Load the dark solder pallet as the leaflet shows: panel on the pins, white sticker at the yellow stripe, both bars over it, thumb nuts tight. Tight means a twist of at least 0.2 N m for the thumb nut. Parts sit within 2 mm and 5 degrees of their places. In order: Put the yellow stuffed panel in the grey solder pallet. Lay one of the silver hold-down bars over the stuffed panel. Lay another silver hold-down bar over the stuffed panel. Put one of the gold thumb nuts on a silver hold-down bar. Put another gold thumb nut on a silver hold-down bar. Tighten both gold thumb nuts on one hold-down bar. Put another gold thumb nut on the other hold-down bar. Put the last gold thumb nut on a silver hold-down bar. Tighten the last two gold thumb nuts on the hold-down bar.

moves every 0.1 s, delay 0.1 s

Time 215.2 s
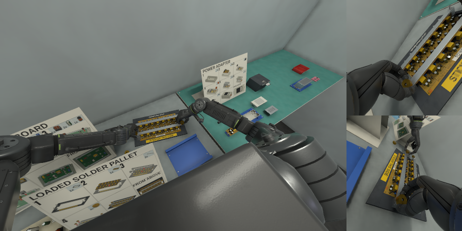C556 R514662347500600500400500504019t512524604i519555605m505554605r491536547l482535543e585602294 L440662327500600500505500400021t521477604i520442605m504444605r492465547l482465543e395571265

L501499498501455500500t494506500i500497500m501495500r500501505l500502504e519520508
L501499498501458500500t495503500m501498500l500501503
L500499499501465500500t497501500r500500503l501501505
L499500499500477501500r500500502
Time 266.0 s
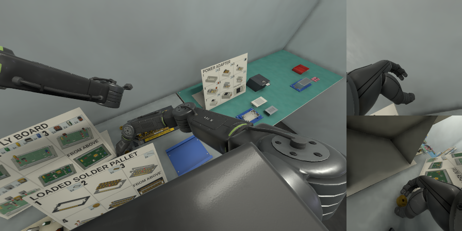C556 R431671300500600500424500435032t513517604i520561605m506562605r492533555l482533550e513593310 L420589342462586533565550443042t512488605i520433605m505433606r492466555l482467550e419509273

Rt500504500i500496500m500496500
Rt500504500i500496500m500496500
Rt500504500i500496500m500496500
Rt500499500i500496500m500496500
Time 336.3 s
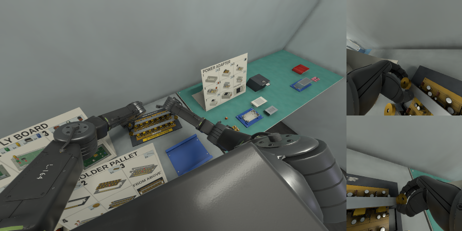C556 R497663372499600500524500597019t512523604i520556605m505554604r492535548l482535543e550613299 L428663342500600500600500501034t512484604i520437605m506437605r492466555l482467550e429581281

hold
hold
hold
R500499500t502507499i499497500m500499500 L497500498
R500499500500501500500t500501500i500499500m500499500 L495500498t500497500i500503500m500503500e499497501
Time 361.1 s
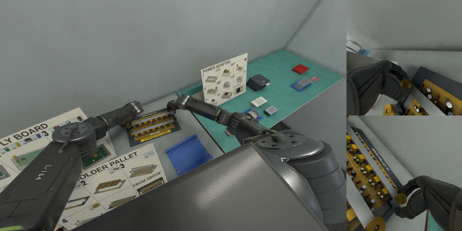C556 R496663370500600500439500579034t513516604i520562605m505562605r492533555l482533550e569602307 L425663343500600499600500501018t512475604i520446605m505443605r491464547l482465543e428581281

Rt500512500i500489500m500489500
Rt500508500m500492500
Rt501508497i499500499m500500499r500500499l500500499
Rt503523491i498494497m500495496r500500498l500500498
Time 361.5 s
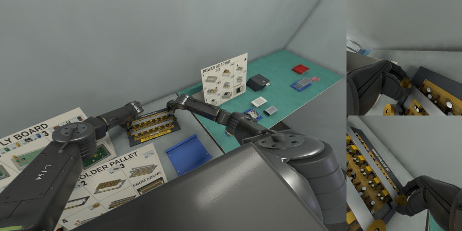C556 R495663370500600500439500579020t512521605i520555606m505554605r492533555l482533550e568602307 L425663343500600500600500501018t512475604i520446605m505443605r491464547l482465543e428581281

Rt505535482i498486494m500488493r500500497
Rt505535482i498484494m500486493l501500498
Rt506535482i498480493m499483493r500500498l501500498
Rr500500498
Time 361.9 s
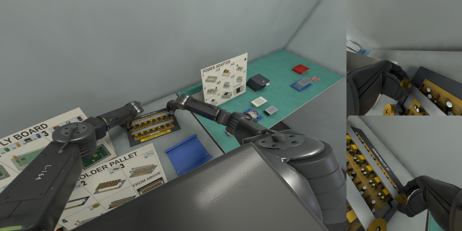C556 R496663370500600500438500579017t512525603i520556605m505555604r492533553l482533548e568602307 L425663343499600499600501501017t512474604i520446605m505443605r491464547l482465543e427581280

Rr500500498l500500498
Rt507536481r500500498l500500498
Lt505472488
Rr500501498l500500498
R499499498500501500500
R499499498500508500500
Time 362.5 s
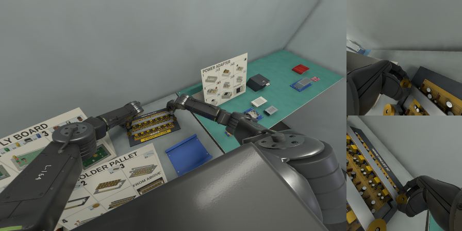C556 R495663370500600500439500579016t511525604i521554605m503553604r492533550l482533545e568602307 L425663343499600499600501501017t512474604i520446605m505443605r491464547l482465543e427581280

R499499498500515500500
R499499499500522500500i496481492r499501499l500501499
R499499499500525500500
R499499499500526500500
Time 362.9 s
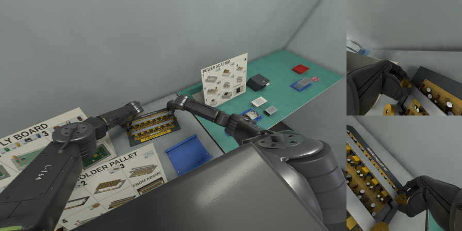C556 R495663370500600500445500584016t510525604i522554605m503553604r492534548l482533544e566604305 L425663343499600499600501501017t512475604i520446605m505443605r491464547l482465543e427581280

R499499498500525500500
R499498498501519500500t512536481r500501499l500501500
R499498499
hold
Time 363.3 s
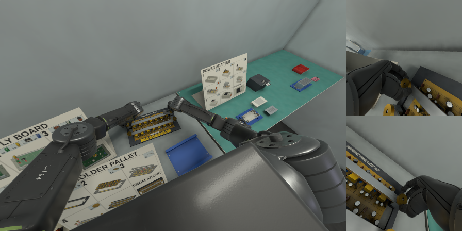C556 R496663370500600500471500596014t506526603i522553605m503552604r491535547l482534543e562608303 L425663343500600499600500501017t512475604i520446605m505443605r491464547l482465543e427581281

Rt515535481i494481491
hold
hold
Rt513528488i499484494m501489495
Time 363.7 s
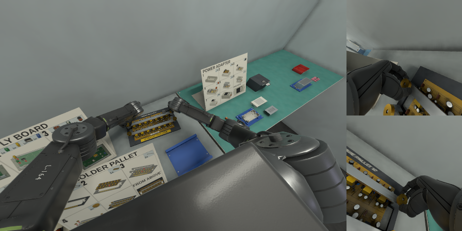C556 R495663370500600501475499597015t506526603i520554605m503552604r491536547l482535543e562608302 L425663343500600499600500501017t512475604i520446605m505443605r491464547l482465543e427581281

Rt505510498i500494499m501496499
Rt499500500i501500500m500501500
Rt499499500i499501500m500501500
Rt500499500i500502500m500502500
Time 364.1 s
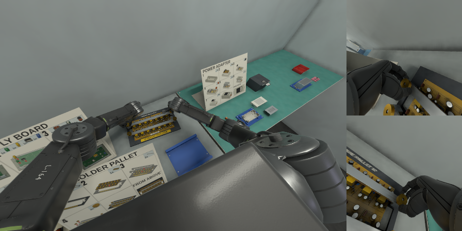C556 R495663370500600501475499597017t506524604i520555605m503553604r491536547l482535543e562608302 L425663343500600499600500501017t512475604i520446605m505443605r491464547l482465543e427581281

Rt501499500i500502500m500502500
Rt502494500i500506500m500506500r500499501l500500501
Rt505491500i500508500m501509500r500498503l500500502
Rt506493500i500505500m502507500r500499505l500499503
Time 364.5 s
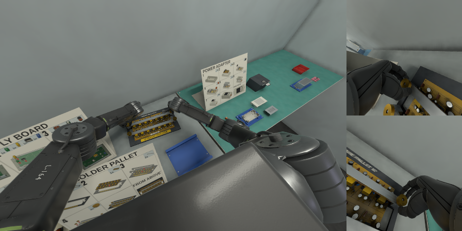C556 R495663371500600501476499597024t506521604i520559605m502557605r492535547l482535543e562608302 L425663343500600500600500501017t513475604i520446605m505444605r491464547l482465543e428581281

Rt504498500i500501500m502502500l501498505 Lm500517492
Rt502501500i500498500r500500502l500499503
Rt501501501m501499501r500500502l500500502
Ri500499500l500500501
Rr500500502
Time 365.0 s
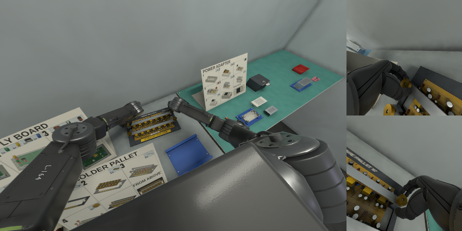C556 R495663371500600501476499597034t512515604i520562605m505562605r492534553l482534548e562608302 L425663343500600500600500501018t513475604i520446605m506444605r491464547l482465543e428581281

Rr500500502l501500501
hold
Rl500500501
R500499499500499500500
R500500500500493500500
R500499500500485500500
R501500500500478500500
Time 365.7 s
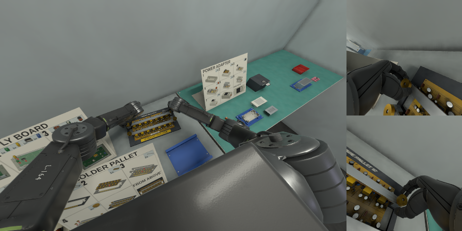C556 R495663371500600501475499597034t512516605i520562605m505562606r492534555l482533550e562608302 L425663343500600500600500501018t513475604i520446605m506444605r491464547l482465543e428581281

R501499499500474500500
R500499499500474500500
R499499498500475500500
R499499499500482500500
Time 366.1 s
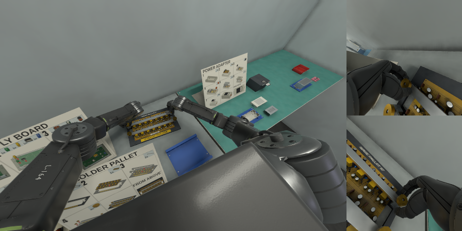C556 R495663371500600500451500587034t512516605i520562605m505562606r492534555l482533550e566605305 L425663343500600500600500501018t513475604i520446605m506444605r491464547l482465543e428581281

hold
hold
Rt501504500i500498500m500497500
Rt501510500i500492500m500491500
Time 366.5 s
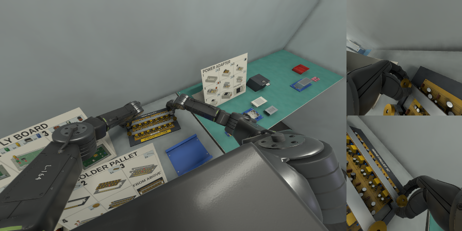C556 R495663371500600501439500579034t512516605i520562605m505562606r492534555l482533550e567603307 L425663343500600499600500501018t513475604i520446605m506444605r491464547l482465543e427581281

Rt501513500i500488500m500488500
Rt500505499i500498500m500498499
Rt502518494i499496498m500495496r500500499l501500499
Rt504533485i498489495m499487492r500500498l501500498
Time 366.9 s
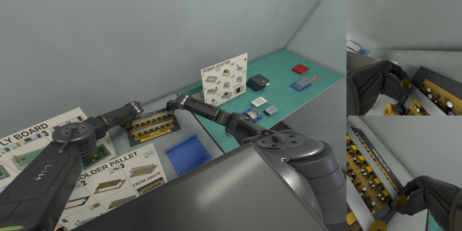C556 R495663371500600500438500579021t512521606i520554606m505555606r492534555l482533550e567603307 L425663343500600500600500501018t513475604i520446605m506444605r491464547l482465543e427581281

R499499499t505540478i498483493m499482491
Rt506537479i498483493r500500498l500500498
Rt507538479i497480492m500480491r500500498l500500498
Rr500500498
Rr500500498l501501498
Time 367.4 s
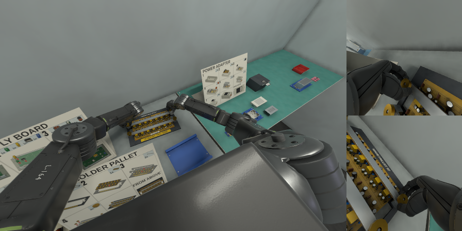C556 R495663371500600500438500579017t511525604i520555605m504554604r492534552l482533547e567603307 L425663343500600499600500501018t513475604i520446605m506444605r491464547l482465543e427581281

Rt507539478r500500498
R499498498500501500500
R499498498500507500500r500500498l500500498
R499498499500515500500e493506497
R499498499500521501500
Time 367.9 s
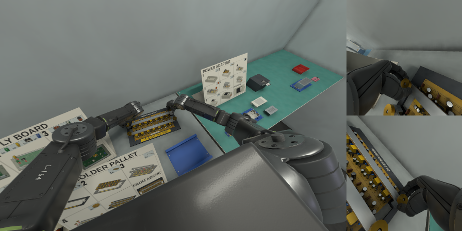C556 R495663370500600500441500581017t511525604i520554605m504554605r492534549l482534544e567603306 L425663343500600499600500501018t513475604i520446605m506444605r491464547l482465543e427581280

R499498499500525501500t509539478r500501499l500501499
R499498499500526500500
R499498499500526500500
R500498499501519500500
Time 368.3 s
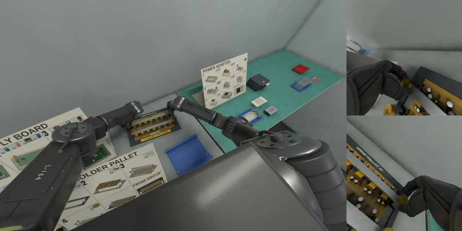C556 R495663370500600500462500593017t506525604i520553604m505555605r492535548l482535543e564606304 L425663343500600499600500501018t513475604i520446605m506444605r491464547l482465543e427581281

R500498499501512500500t515539478m499479489r499501499
hold
Rt518539478m497478489
hold
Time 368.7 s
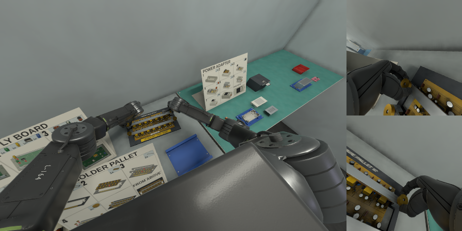C556 R495663371500600501475499597016t505525603i521552604m510555605r491536547l482535543e562608302 L425663343500600499600500501018t513475604i520446605m506444605r491464547l482465543e427581280

hold
Rt510522492i498491497m497488495
Rt501500500i500499500m501500500
Rt500499500i500501500m501501500
Rt500499500i500502500m502501500
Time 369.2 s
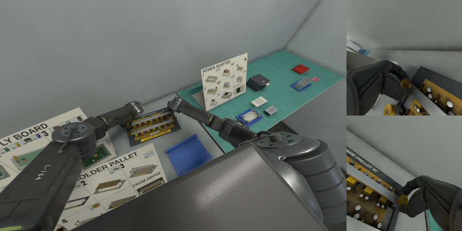C556 R495663370500600501475499597018t505524604i521553604m508556605r491536547l482535543e561608302 L425663343500600499600500501018t513475604i520446605m506444605r491464547l482465543e427581280

Rt500499500i500502500m501501500
Rt501498500i500502500m501502500
Rt504491500i500509500m500507499r500500502l500499502
Rt505493500i499508500m497507499r500499503l501498503
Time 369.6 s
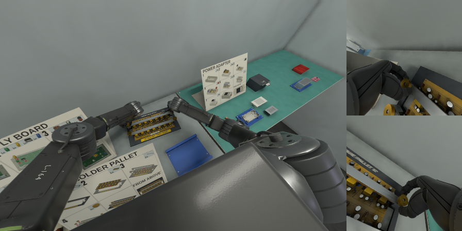C556 R495663371500600500475499597023t505521604i521555605m510559606r491536547l482535543e561608302 L425663343500600500600500501018t513475604i520446605m506444605r491464547l482465543e427581281

Rt505496501m497503500r501498504l500498504
Rt504500500i499501500m497499500r500499505
Rr500500503
Ri500499501m499499500r500501503l500500501
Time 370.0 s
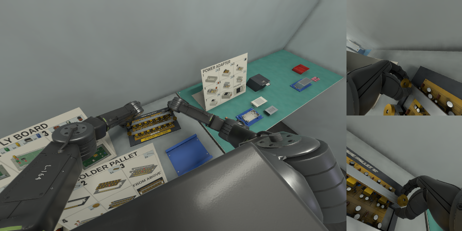C556 R495663371500600500476500597035t511515604i520563605m507564605r492534553l482533547e561608302 L425663343500600500600500501018t513475604i520446605m506444605r491464547l482465543e427581281

Rr500500502l501500501
Rm499500500l501500501
Rl500500501
Rl500500502
Rr500500501
R501499500 Lt502485495i498508498m499509497
R502499501 Lt500501500i500501500m500501500
R503499501500489500500 Li500499500m500499500
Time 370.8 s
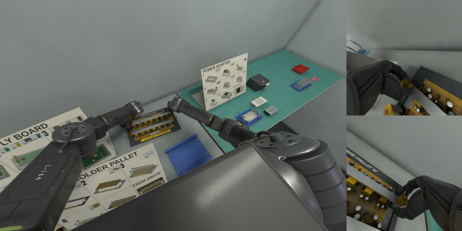C556 R495663371500600500475500597034t512516604i520562606m505563605r492534556l482533550e561608302 L425663343500600500600500501018t513475604i520445605m506444605r491464547l482465543e427581281

R502500500500468499500 Lt500501500i500499500m500499500
R502500499499449499500 L500499498t500501500i500498500m500498500
R502499499499437500500 L499499498t500502500i500498500m500498500
R503498500500432501500 L498499498501504500500t500508500i500494500m500494500r500502502l500501502
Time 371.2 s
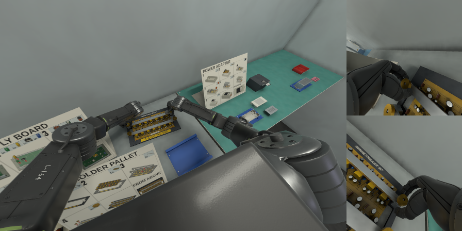C556 R495663371501600500453501588034t512516604i520562606m505563605r492534556l482533550e565605305 L425663343500600500600500501023t513477604i520443605m505441605r491464547l482465543e428581281

R504497502500431502500 L498499498501511500500t500507500i500494500r500502503
R502496503501438503500 L498499498500518500500i500497500m500497500r500501506l501502504e482492497
R498495501501450503500 L498499497500523500500m500501500r500501505l500500503
R496496499501465503500i500497499 L499499497500521500500l500500503
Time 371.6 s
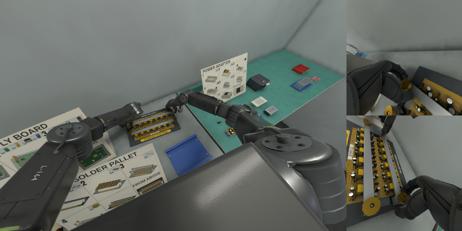C556 R496664371502600499407502536036t512516604i520565606m505563605r492534556l482533550e566596313 L424663343499600500600501493035t513484604i520437605m506436605r491466551l482466545e424580280

R497497498500480502500i500497499 L499499497r500500502
Lr500500502
Ri501498500 Ll500500501
hold
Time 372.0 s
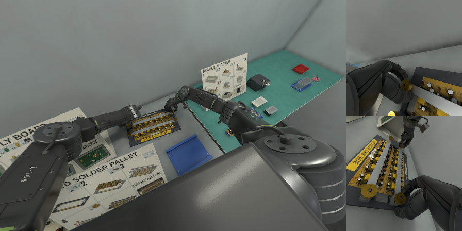C556 R496663371500600500400500507035t512516604i519563605m505563605r492534556l482533550e561595315 L424663342499600500597501475035t513484604i520437605m506437605r492466554l482466548e419578278

Ri501498500
Ll501501501
R499498495
R499498492i502497499 L500499497
R498498491t500505501i501494500m500495501 Lt500494500i500506500m500506500
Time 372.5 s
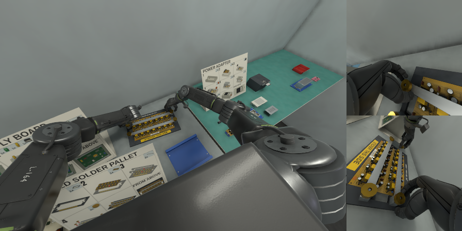C556 R496663371499600500400499506035t512516604i519563605m505563605r492534556l482533550e560595315 L424663342499600500597501475035t513484604i520437605m506437605r492466556l482467550e419578278

R499499492500501500500t500510500i500490500m500489500 L500499497500501500500t500489500i500511500m500511500
R499499496t501503500i499500500m500499500 Lt500496500i499502500m500502500
Rt501508498i499498499m500498498r500500498l500500499 Lt501492498i499503499m500503499r500500498l500500499
Rt502514497i499497499m500497498l501500498 Lt501486496i499505498m499505497l500500498
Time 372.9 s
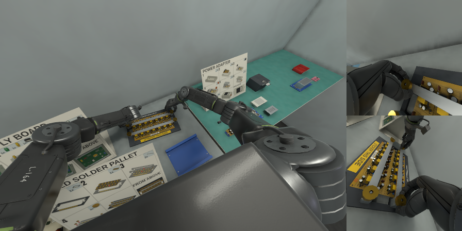C556 R495663370500600500400500506024t511520605i520556605m505556605r492534556l482533550e562595315 L424663342499600500597501474022t513479605i520444606m506444606r492466556l482467550e418578279

Rt502516496i499494499m500494498r500500497 Lt501484495i499507498r500500497
Rt502517496i500494499m500494499l501500498 L499499499500511500500t501484495i499508498m500507497l501500498
Ri500492498m500496499r500500498l501500498 L499499498500529499500t500490498i499505499m500505499r500500498l501499498
Rt503516495m500496499r500500498l500500498 L500499498500547499500r500500498
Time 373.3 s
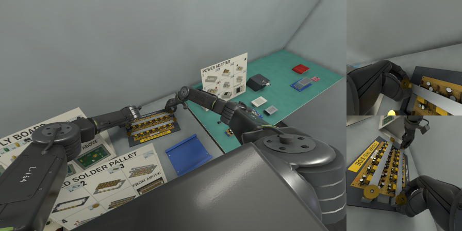C556 R495663370499600500400499506019t512523604i519555605m505553603r492534553l483533548e561595315 L424663342499600500596501472019t513476604i520445605m505444604r492467553l482467548e418578278

Rr500500498l500500498 L500499497500559499500t500489497r500500498l500500498
Rr500500498l500500498 L500499497501564500500t500486496i500506498m500505498r500500498l500500498
Rr500500498 L500499497501566500500t499484495i500507498m500506498r500500498
L500499497501560499500r500500498l500500498
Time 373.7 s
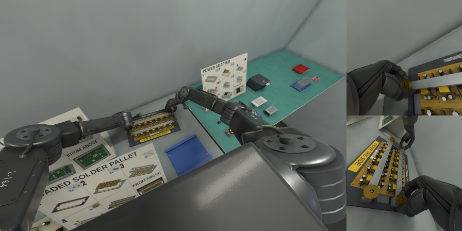C556 R495663370499600500400500506018t512523604i520555605m505552603r492534551l482533545e561595315 L424663342499600500569500427020t515477604i519445605m505445605r492467551l482466545e407574274

Rt503517495r500501498l500501499 L500499499500549499500i499508498r500499498l500499498e480491486
L500498499500534499500t497485495m501505498
hold
hold
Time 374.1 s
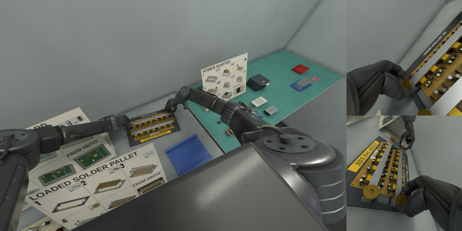C556 R496663370500600500400500506018t512522604i520554605m505552603r492535549l482534544e562595315 L424663342500600500519500402018t516476604i520444605m504446604r492466548l482465543e399570269

Rm500498499r500501499l500501499 Lt494486495r500499499
hold
Lt493486495
hold
Rt504525491i498489497m499494498 L501499500500501500500t496493498i499505499m501502499
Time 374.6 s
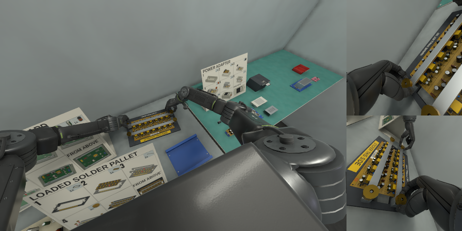C556 R496663370500600500400500506018t512522604i520554605m505552603r492536548l482535543e562595315 L424663342500600500512500401018t517476604i520444605m504446604r492465547l482465543e398570268

Rt505530488i498487496m499492497 Lt501500500i500501500m500501500
Rt505531487i498485495m500491496 L502499500500502500500t500501500i500499500m500499500
L501499499t500501500i500498500m500499500
Rm500491496r499501499 L500499498500488500500t500501500i500496500m500498500
L500499498500466500500t501502500i500496500m500497500
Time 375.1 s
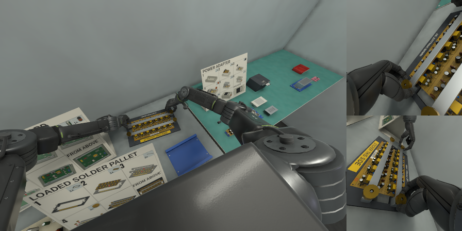C556 R495663370499600500400499506017t512523604i520554605m506551603r492536548l482535543e561595315 L424663342500600500510500401022t516479604i520443605m504444605r492465547l482465543e398570269

L500500498500453500500t499505500i500496500m500495500r500500502l500500502
L500500498500454500500t497504500i500497500m501495500r500501503l500501503e519517508
L500500498501466500500r500501506l500502505
L499499498
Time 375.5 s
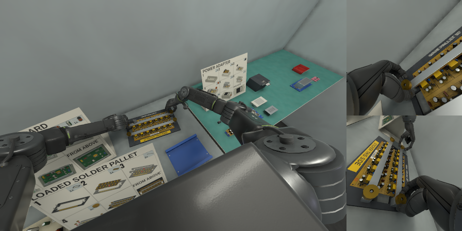C556 R495663370499600500400499507016t512523604i520554605m505551603r491536547l482535543e561595315 L424663342500600500546500411031t515482604i520439605m504440605r492465549l482466544e401575269

Lt499501500l500500503
Lt499501500m500499500r500500502l500500501
Ll501500501
L500499499500499500500r500500502
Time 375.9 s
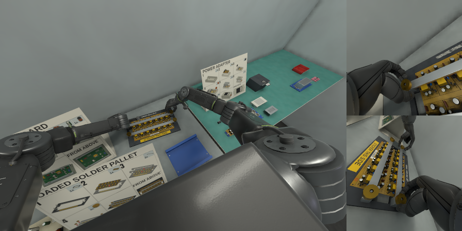C556 R495663370499600500400499507016t512523604i520554605m505551603r491536547l482535543e561595315 L424663342500600500560500420033t513484604i520438605m505438605r492466554l482467549e404576270

Ll500500501
Ll500500501
hold
L498500499t500495500i500505500m500505500
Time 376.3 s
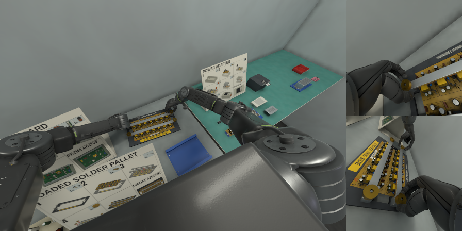C556 R495663370499600500400499507016t512523604i520554605m505551603r491536547l482535543e561595315 L424663342500600500561500421034t513484604i520438605m505437605r492466556l482467550e404576270

L497500498t500489500i500511500m500511500
L496499498t500489500i500512500m500511500
Ri497484494 L497499498t500498500i500501500m500500499
Lt501487496i499504498m500503498r500500498l500500499
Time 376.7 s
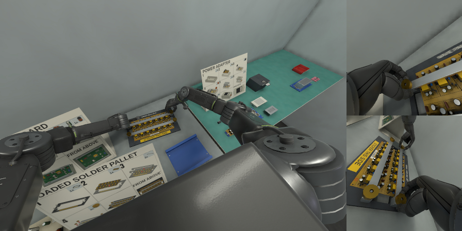C556 R495663370499600500400499507016t512524604i520554605m505551603r491536547l482535543e561595315 L424663342500600500561500420021t513479605i520445606m505445606r492466556l482467550e404576270

Lt502473489i498510495m500509495l500500498
Lt503467485i498515494m500513494r500500497l501500498
Lt502470486l501500498
L498499499500504500500t501468485i497518493m499516493r500500498l501500498
L499499499500512500500i497517494r500500498l500500498
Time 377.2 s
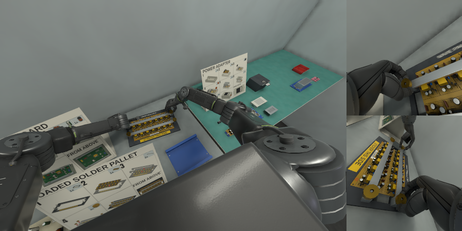C556 R495663370499600500400499506017t512524604i519554605m505551603r491536547l482535543e561595315 L424663342500600500561500420018t515475604i521445605m506445604r492466553l483467547e404576270

L499499499500519500500r500500498l500500498
L499499499500524500500m500514494r500500498l500500498
L499499499500526500500e490491496
L499499499501526500500t497468485r499500498l500499498
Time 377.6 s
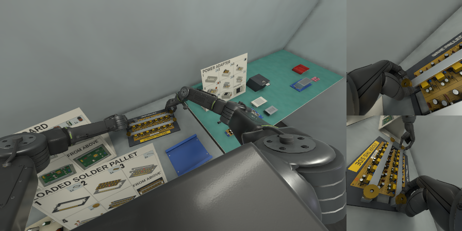C556 R495663370499600500400499506017t512524604i519554605m505551603r491536547l482535543e561595315 L424663342500600500545500411017t518476604i521445605m504447604r492466550l482467545e401575269

L500498499501523500500
hold
Li497519493m500510495r500499499l500499499
L501499499
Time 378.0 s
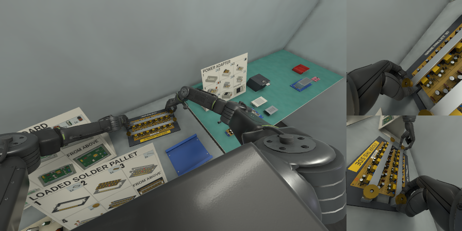C556 R495663370500600500400500506017t512523604i519554605m505551603r491536547l482535543e562595315 L423663342500600500525500403017t517476604i521445605m504449603r491466548l482466543e399572268

Lt496468485r500499499
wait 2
Lt497483494i498509497m501506498
Lt501500500i500499500m500501500
Lt500501500m500499500
Lt500501500i500499500m500498500
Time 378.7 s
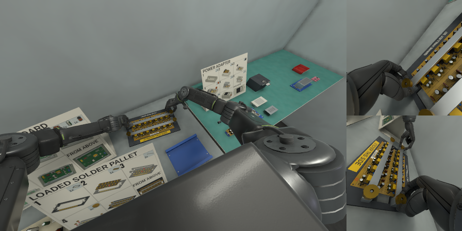C556 R495663370500600500400500506017t512523604i519554605m505551603r491536547l482535543e562595315 L423663342500600501523501403019t517477604i522444605m503448604r492465547l482465543e398572268

Lt499501500i500498500m500498500
Lt499502500i500497500m500497500
Lt498507500i499494500m501492500r500501503l500500502
Lt497506500m501490501l500501502
Lt497504500i499497500m502494501l500502505
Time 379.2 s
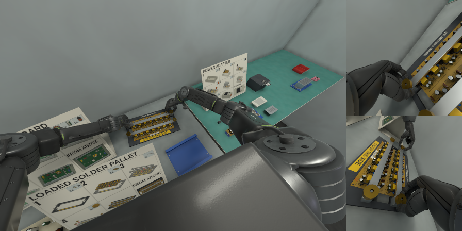C556 R495663370499600500400499506017t512524604i519554605m505551603r491536547l482535543e562595315 L423663342500600501523501403024t517480605i522441605m503444604r492465548l482465543e398572268

Lt498501500m501499501r500500505l500501503
Li499500500r500500504
Lt499499500r500500503l501500501
Lr500500502l501500501
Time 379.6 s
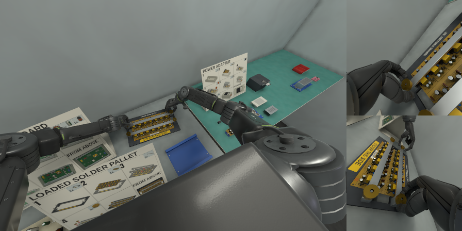C556 R495663370499600500400499506017t512524604i519554605m505551603r491536547l482535543e562595315 L423663342500600501523501403035t514485605i520437605m505437605r492466553l482467547e398572268

Ll500500501
Ll500500501
Ll500500501
Ll500500501
Rm499492497 L500499499500496500500
L501499499500489500500
L502499499500478500500l501500501e511507507
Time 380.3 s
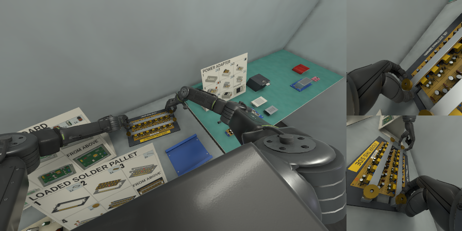C556 R495663370499600500400499506017t512524604i519554605m505551604r491536547l482535543e562595315 L423663342500600501525500403034t513484605i520437605m505438605r492466555l482467549e398572268

L502500499500467500500
L501499498500462500500
L500499498500464500500
L499499497500472500500
